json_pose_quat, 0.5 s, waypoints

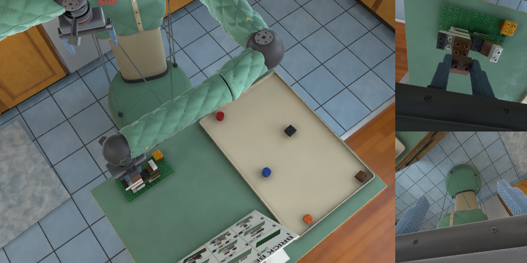R 490 -84 449, 0 0 -100, 0 -100 0, 110. L 786 -71 165, 0 0 -100, -39 92 0, 31. Camera 1204 78 1335, -40 7 -91, 23 97 -3
{"right": {"position": [0.490, -0.084, 0.449], "rotation": [0.000, -1.000, 0.000, -0.002], "gripper": 0.110}, "left": {"position": [0.786, -0.071, 0.165], "rotation": [0.002, 0.199, -0.980, -0.001], "gripper": 0.031}}

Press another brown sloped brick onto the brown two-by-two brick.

{"right": {"position": [0.490, -0.083, 0.449], "rotation": [-0.001, -1.000, 0.000, -0.002]}, "left": {"position": [0.788, -0.074, 0.146], "rotation": [-0.001, 0.198, -0.980, 0.001], "gripper": 0.021}}
